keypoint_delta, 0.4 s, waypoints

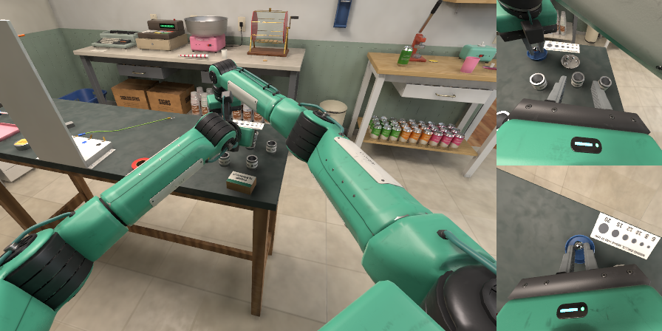R -91 422 799, -8 96 26, 96 0 29, 18. L -9 371 626, 31 50 81, 93 1 -36, 50. Camera 1266, 0 62 79, 100 0 0

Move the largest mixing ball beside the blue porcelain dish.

R500501500486501495515501504 L500499500500500500500502499
